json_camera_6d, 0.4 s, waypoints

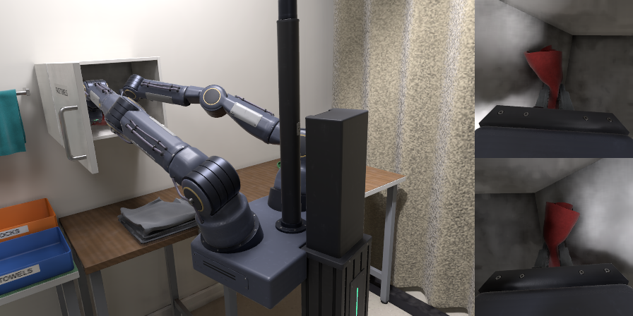R -472 -180 1502, -45 35 82, 35 92 -20, 17. L -583 -153 1429, -44 36 82, -36 -91 20, 17. Base. Camera 665, -6 -96 -28
{"right": {"position": [-0.472, -0.180, 1.502], "rotation": [0.823, -0.197, 0.533, 0.348, 0.916, -0.200], "gripper": 0.017}, "left": {"position": [-0.583, -0.153, 1.429], "rotation": [-0.821, 0.207, -0.532, -0.359, -0.911, 0.201], "gripper": 0.017}, "base": [0.000, 0.000, 0.000]}

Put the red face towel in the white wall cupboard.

{"right": {"position": [-0.468, -0.172, 1.502], "rotation": [0.824, -0.204, 0.529, 0.353, 0.915, -0.196], "gripper": 0.015}, "left": {"position": [-0.581, -0.146, 1.428], "rotation": [-0.820, 0.206, -0.534, -0.364, -0.908, 0.208], "gripper": 0.015}, "base": [0.000, 0.001, 0.000]}
